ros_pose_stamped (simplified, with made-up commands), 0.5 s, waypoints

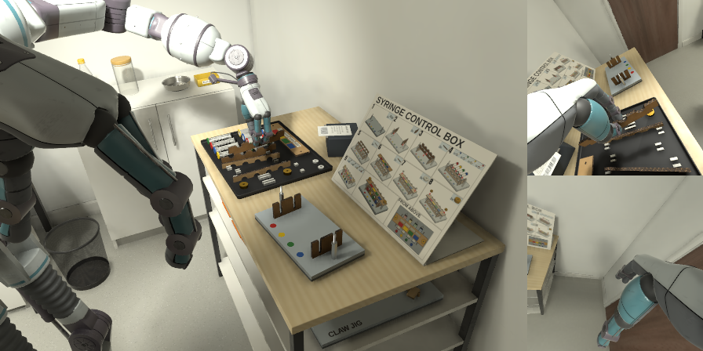R 590 -364 534, 0 0 -100, 100 0 0, 119, tips 21 -14 152, 30 130 154, 6 130 155. L 543 532 134, -2 -1 -100, -66 75 1, 2, tips 21 -46 153, 34 -68 155, 9 -69 154. Base. Camera 770 -581 729, -16 82 -54, 99 15 -7
right_pose: {position: {x: 0.5902, y: -0.3644, z: 0.5338}, orientation: {x: -0.707, y: -0.707, z: -0.001, w: 0.000}}
right_gripper: {position: 0.1190}
right_thumb: {thumb_x: 0.0213, thumb_y: -0.0136, thumb_z: 0.1519}
right_index: {index_x: 0.0300, index_y: 0.1296, index_z: 0.1536}
right_middle: {middle_x: 0.0057, middle_y: 0.1302, middle_z: 0.1545}
left_pose: {position: {x: 0.5427, y: 0.5316, z: 0.1337}, orientation: {x: 0.355, y: -0.935, z: 0.001, w: 0.013}}
left_gripper: {position: 0.0017}
left_thumb: {thumb_x: 0.0211, thumb_y: -0.0461, thumb_z: 0.1529}
left_index: {index_x: 0.0335, index_y: -0.0680, index_z: 0.1545}
left_middle: {middle_x: 0.0085, middle_y: -0.0685, middle_z: 0.1540}
base: {forward: 0.0000, left: 0.0000, turn_left: 0.000}

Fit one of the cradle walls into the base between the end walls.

right_pose: {position: {x: 0.5908, y: -0.3639, z: 0.5340}, orientation: {x: -0.707, y: -0.708, z: -0.001, w: 0.000}}
left_pose: {position: {x: 0.6037, y: 0.4076, z: 0.1384}, orientation: {x: 0.611, y: -0.790, z: -0.009, w: 0.055}}
left_gripper: {position: 0.0000}
left_thumb: {thumb_x: 0.0221, thumb_y: -0.0547, thumb_z: 0.1505}
left_index: {index_x: 0.0327, index_y: -0.0636, index_z: 0.1532}
left_middle: {middle_x: 0.0082, middle_y: -0.0648, middle_z: 0.1522}
